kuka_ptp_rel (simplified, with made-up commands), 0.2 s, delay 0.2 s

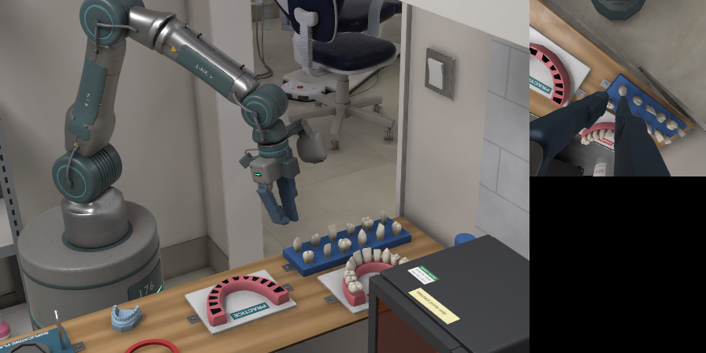R joints 0 13 107 0 49 16, 554 -4 102, 18 0 -98, 28 96 5, 16. Torso joints 109. Camera 1175 -1347 958, -40 80 -46, 90 43 -4

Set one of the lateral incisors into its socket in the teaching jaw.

PTP_REL {A1 -0.11, A2 0.62, A3 0.03, A4 -0.46, A5 -3.95, A6 20.80}
GRIP(13.1)
